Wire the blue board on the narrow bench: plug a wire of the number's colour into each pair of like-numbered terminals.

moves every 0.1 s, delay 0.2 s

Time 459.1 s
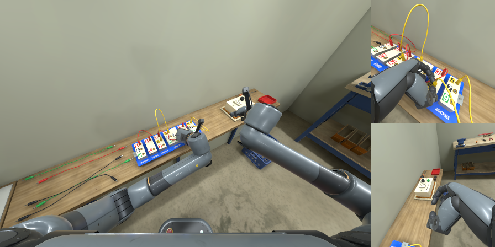C548 R557599356458571557588516544007t517530607i525563609m506544575r487540566e619588260 L504640360529570566595483475000t516464608i525444610m506455562r486456556e447620267 E500548

L500500500t504483491i499516490
Li499517489
Lt504483490
Lt504482490
hold
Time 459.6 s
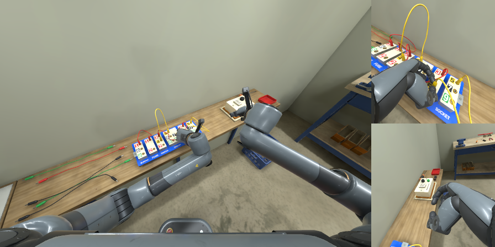C548 R557599356458571557588516544007t517530607i525563609m506544575r487540566e619588260 L504639360529570566595483475000t516464608i525444610m506455563r486456556e447620267 E500548

hold
L500499500t503485492i499514491
L500497501t503486493i499513492
L501497502
L501499504
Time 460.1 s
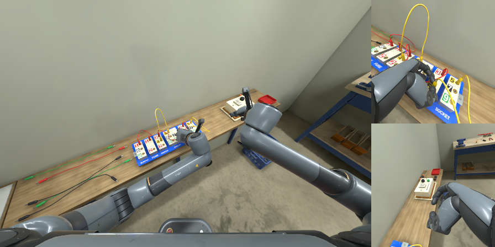C548 R557599356458571557588516544007t517530607i525563609m506544575r487540566e619588260 L504639360529570566595483475000t516464608i525444610m506455563r486456556e447620267 E500548

L501501503
L500502501
hold
L499502500
L500502500
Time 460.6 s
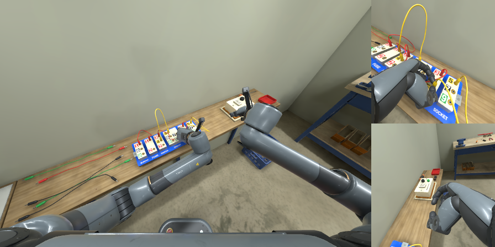C548 R557599356458571557588516544007t517530607i525563609m506544575r487540566e619588260 L505639361529570566595483475000t516464608i525444610m506455563r486456556e448619268 E500548

hold
hold
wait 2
L500501500
hold
Lt503485492i499515491
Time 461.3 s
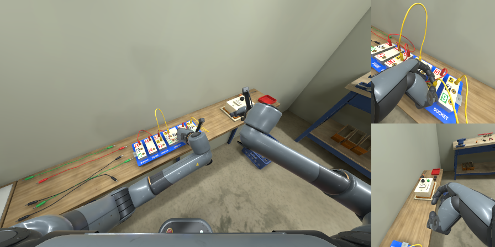C548 R557599356458571557588516544007t517530607i525563609m506544575r487540566e619588260 L505640362529570566595483475000t516464608i525444610m506455563r486456556e448619268 E500548

L499501500i499514491
L499501500t503486492
hold
Lt504483491i499516489
Lt504481489i499518487
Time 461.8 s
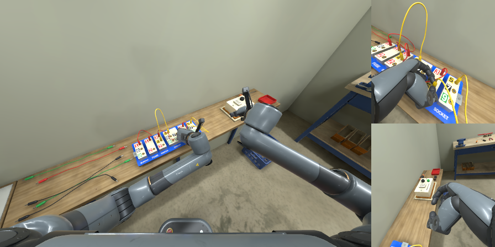C548 R557599356458571557588516544007t517530607i525563609m506544575r487540566e619588260 L505640361529570566595483475000t516464608i525444610m506455563r486456556e448619268 E500548

Lt505477486i498521484
Lt505475484i498523482
L499502500t506473481i498525479
L499503500
L499504500
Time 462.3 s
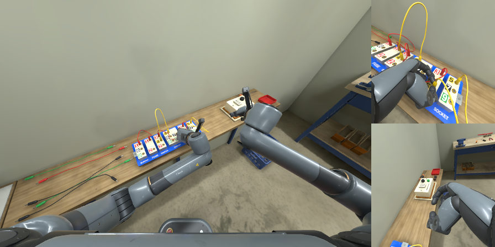C548 R557599356458571557588516544007t517530607i525563609m506544575r487540566e619588260 L505640361529570566595483475000t516464608i525444610m506455563r486456556e448619268 E500548

L499505501
L499505501
L499506500499500500500
L499507500
L500506501
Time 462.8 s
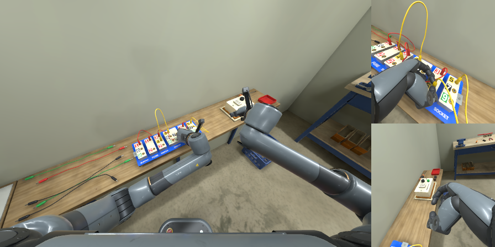C548 R557599357458570557588516544007t517530607i525563609m506544575r487540566e619588260 L505641362530569566595483475000t516464608i525444610m506455563r486456556e448619268 E500548

L500505501
hold
hold
Lt509472480i498525479
hold
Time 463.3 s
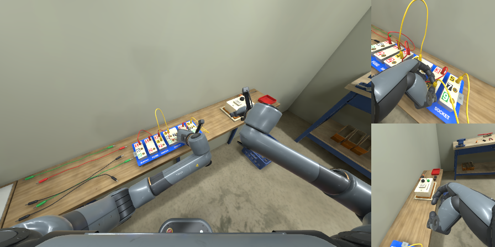C548 R557599357458570557588516544007t517530607i525563609m506544575r487540566e619588260 L505642362530570566595483475000t514464609i525445610m506455563r486457556e448620268 E500548

hold
L499503501t509471480i498525480
L499501501t507477485i498519485m500500502r500501502
L499500501t505491493i500506494m500501507r500502506
L500497501t504502498i501494499m500500508r500501506
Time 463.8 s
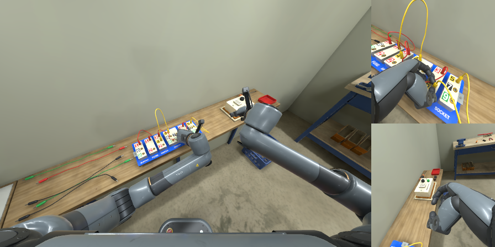C548 R557599357458570557588516544007t517530607i525563609m506544575r487540566e619588260 L505642362530570565595483475000t514464609i525446609m506455563r486457556e448620268 E500548

L500491502t504505498i501492499m500500506r500501509
L501485503t503506499i501493500m500500506r500501507
L501488502i500496501
Lt500501500i500500501m500500502
hold
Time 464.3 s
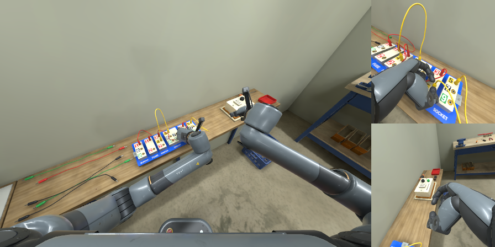C548 R557599356458571557588516544007t517530607i525563609m506544575r487540566e619588260 L505638362529570565595483475004t518468607i525439608m506456573r487459566e449619268 E500548

Lt499497500i500502500
Lt499495501i499505500
L500501500
Lt500497500i499505500
Lt500497500i499505500
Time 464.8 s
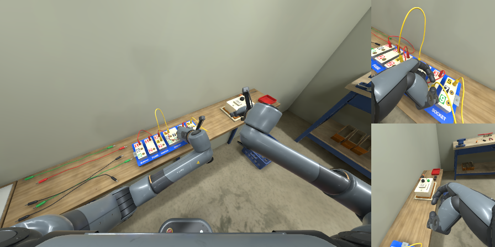C548 R557599356458571557588516544007t517530607i525563609m506544575r487540566e619588260 L505637362530570565595483475001t517466608i525441609m506456575r487460567e449619269 E500548

Lt500497500i499505500
Lt501499499i500503498
Lt501493496i499508495m500500498r500500497
Lt502488494i499511493m500500497
Lt502487494i499512493m500500497r500500497
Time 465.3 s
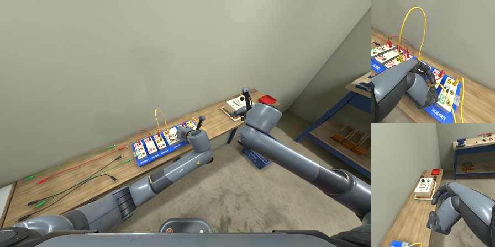C548 R557599356458571557588516544007t517530607i525563609m506544575r487540566e619588260 L505637362529570565595483475000t517465608i525445610m506456575r487460567e449619269 E500548

Lm500500497r500500497
Lm500500497r500500497
Li499512492m500500497r500500497
L500502501m500500497r500500497
L500503501
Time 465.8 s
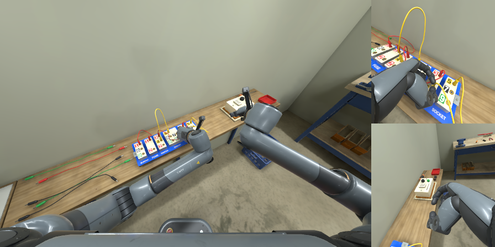C548 R557599356458571557588516544007t517530607i525563609m506544575r487540566e619588260 L505637362530570565595483475000t516465608i525445610m506456570r487460562e449619269 E500548

L499505500m500500497r500499497
L499506500
L499509500m500500497
L500509501m500499498r500499499
hold
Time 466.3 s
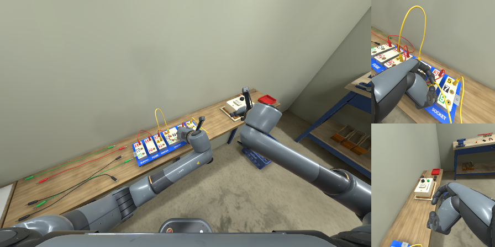C548 R557599357458570557588516544007t517530607i525563609m506544575r487540566e619588260 L505638362530569566595483475000t516464607i525446610m506456566r487459558e449619269 E500548

hold
hold
hold
L499510502
L500512502
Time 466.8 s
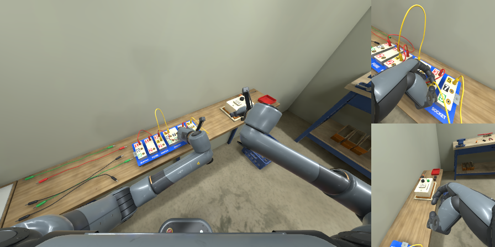C548 R557599357458570557588516544007t517530607i525563609m506544575r487540566e619588260 L505639363530569566595483475000t516464607i525447609m506455564r487458557e449619269 E500548

L500514502
L499516502e498500501
L499516501e497500501
L498516501
hold
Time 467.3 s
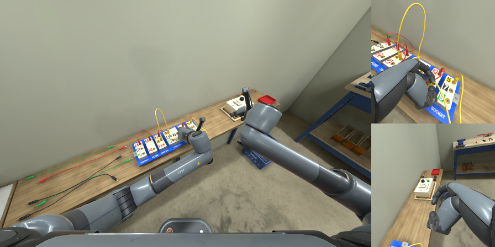C548 R557598357458570557588516545007t517530607i525563609m506544575r487540566e619588261 L506639364530568566595483475000t516464606i524447608m506455564r487458557e449619270 E500548

hold
L499516502
L499517502
L499517502
L500515501
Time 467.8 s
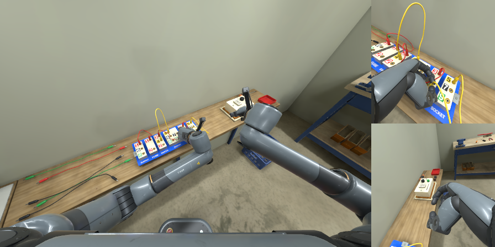C548 R557598357458570557588516545007t517530607i525563609m506544575r487540566e619588261 L506640364530569566595483475000t516464606i525447608m506455564r487458557e449619270 E500548

L500515501
hold
hold
L500506501
L500500501i499510496r500499500
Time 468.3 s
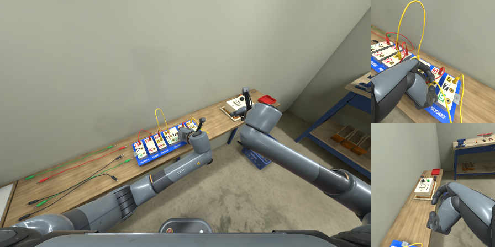C548 R557598357458570557588516545007t517530607i525563609m506544575r487540566e619588261 L506640364530569566595483475000t516464606i525447608m506455564r487458557e449619270 E500548

L500499501t502493498i499505497m500501502r500500502
Lt502501500i500497500m500500506r500501505
Lt502506501i501491500m500502508r500502509
Lt502507501i501491500m500501508r500502507
Lt501506501i501492501r500501505
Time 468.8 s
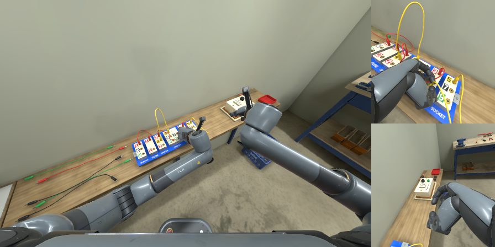C548 R557598356458571557588516544007t517530607i525563609m506544575r487540566e619588260 L506640363529570565595483475000t516464607i525445608m506456568r487459560e449619269 E500548

Lt500503500i500497500m500499503
Lt500501500
L500499500i500501500
hold
L500499499t500499500
R499500500 L497498493
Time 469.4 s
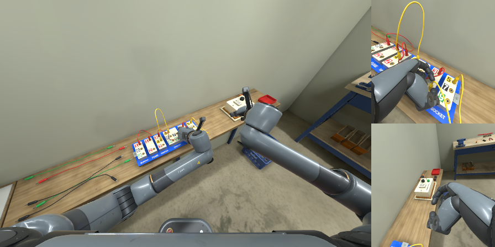C548 R557598356458571557588516544007t517530607i525563609m506544575r487540566e619588260 L506640363529570565595483475008t518471608i525437609m506456575r487460567e449619269 E500548

R497500500 L494493486
R496500500 L491480482
R495500500 L491467481e492502495
R495500500 L493456484e496499502
R494500501 L494449488500501501500e501497508
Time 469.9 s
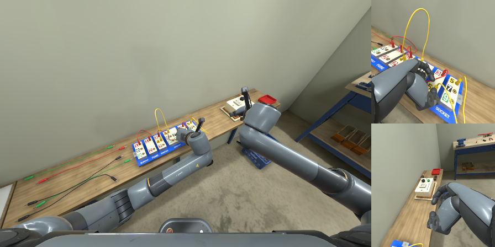C548 R557598357458571557588516544007t517530607i525563609m506544575r487540566e618588261 L504635358530570565595483475007t518470607i525437609m506456575r487460567e447620266 E500548

R493500502 L492447491498504504500e502494514
R493500501 L490449494496508509500e500490520
R491499501 L487461498495512514500e494488522
R490499501 L487475502493515517500e488487521
R489500501 L487486506492516518500e484487520
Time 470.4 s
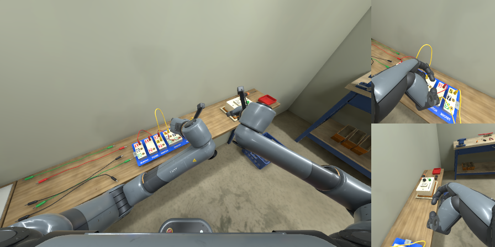C548 R553599357458571557588516544007t517530607i525563609m506544575r487540566e617589264 L499610351529573561594488470007t518470607i525437609m506456575r487460567e446618271 E500548

R489499502 L488491507493517519500
R488499502 L488494506493517519500
R488499501501500500500 L488494506492517518500
R487500501 L489494506492517518500
R487500501 L489494506493517518500
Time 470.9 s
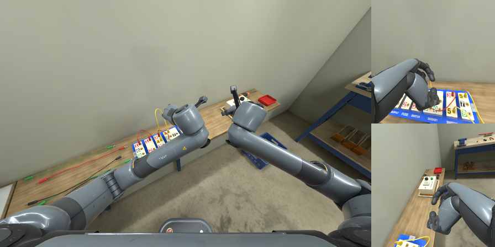C548 R548598358458571557588516544007t517530607i525563609m506544575r487540566e613591268 L492602353517588543581512443007t518470607i525437609m506456575r487460567e438611281 E500548

R488499502 L489495506493517518500
R489499502 L489495506492517519500
R490499501 L489495506492517519500e483482513
R491500500e496500507 L489495506493517518500e483481512
R491500501e496499507 L489495505493517518500e484482510
